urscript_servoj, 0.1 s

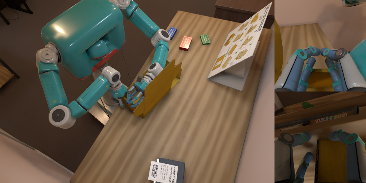R joints 69 44 -60 122 71 -99 42, 396 -133 25, 14 0 -99, 70 71 10, 48, tips 0 -31 123, 31 0 123, 0 30 123, -30 0 123. L joints 60 18 -49 82 -72 39 -98, 475 -146 112, -4 -98 -20, -71 -11 69, 19, tips 0 10 123, 9 0 123, 0 -23 128, -24 0 128. Torso joints 325. Base. Camera 890 -416 939, -43 34 -83, 75 66 -12
servoj([1.1963, 0.7628, -1.0465, 2.1284, 1.2334, -1.7260, 0.7281]) # right
rq_move(158) # right
set_thumb([0.000, -0.031, 0.123]) # right
set_index([0.031, 0.000, 0.123]) # right
set_middle([0.000, 0.030, 0.123]) # right
set_ring([-0.030, 0.000, 0.123]) # right
servoj([1.0553, 0.3068, -0.8529, 1.4240, -1.2613, 0.6769, -1.7182]) # left
rq_move(217) # left
set_thumb([0.000, 0.010, 0.123]) # left
set_index([0.009, 0.000, 0.123]) # left
set_middle([0.000, -0.023, 0.128]) # left
set_ring([-0.024, 0.000, 0.128]) # left
set_torso([0.325])
set_base([0.000, 0.000, 0.0000])

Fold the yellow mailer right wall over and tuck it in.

servoj([1.1944, 0.7626, -1.0482, 2.1275, 1.2311, -1.7241, 0.7272]) # right
set_thumb([0.000, -0.031, 0.124]) # right
set_middle([0.000, 0.031, 0.124]) # right
set_ring([-0.031, 0.000, 0.123]) # right
servoj([1.0493, 0.3042, -0.8530, 1.4236, -1.2609, 0.6770, -1.7253]) # left
rq_move(226) # left
set_thumb([0.000, 0.009, 0.123]) # left
set_index([0.009, 0.000, 0.124]) # left
set_middle([0.000, -0.016, 0.126]) # left
set_ring([-0.025, 0.000, 0.128]) # left
set_base([0.000, 0.000, -0.0003])
